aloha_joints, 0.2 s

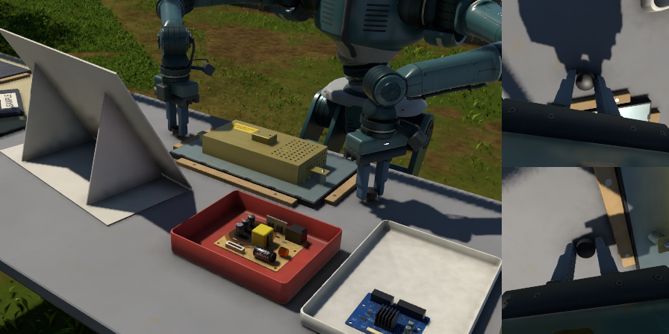R joints 83 47 -93 92 -94 82 -125, 496 -247 21, -1 1 -100, 18 98 1, 31. L joints 87 47 -99 92 -93 80 109, 496 249 22, 0 1 -100, 89 -45 -1, 30. Torso joints 378. Base. Camera 1392 586 520, -74 -51 -44, -58 81 3
[1.517, 0.819, -1.724, 1.603, -1.619, 1.390, 1.897, 0.28, 1.451, 0.826, -1.632, 1.602, -1.648, 1.424, -2.182, 0.28, 0.378, 0.000, 0.000, 0.000]

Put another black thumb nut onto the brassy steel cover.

[1.517, 0.818, -1.724, 1.602, -1.619, 1.390, 1.897, 0.00, 1.450, 0.826, -1.632, 1.601, -1.648, 1.423, -2.183, 0.00, 0.378, 0.000, 0.000, 0.000]
